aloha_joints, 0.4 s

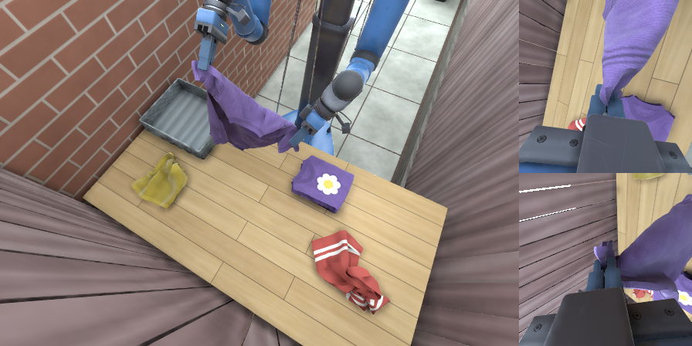R joints -8 18 136 0 -101 90, 573 -142 501, 78 12 -61, -61 -9 -79, 6. L joints 1 6 117 21 -91 -85, 553 145 313, 51 -35 -79, -86 -9 -51, 7. Torso joints 840. Base. Camera 958 272 977, -34 -23 -91, -50 86 -3
[0.020, 0.101, 2.046, 0.368, -1.581, -1.486, 0.07, -0.144, 0.314, 2.366, 0.006, -1.771, 1.568, 0.06, 0.840, 0.000, 0.000, 0.000]

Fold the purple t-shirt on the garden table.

[0.009, 0.150, 2.179, 0.244, -1.667, -1.482, 0.00, -0.098, 0.297, 2.372, 0.027, -1.765, 1.573, 0.08, 0.840, 0.000, 0.000, 0.000]
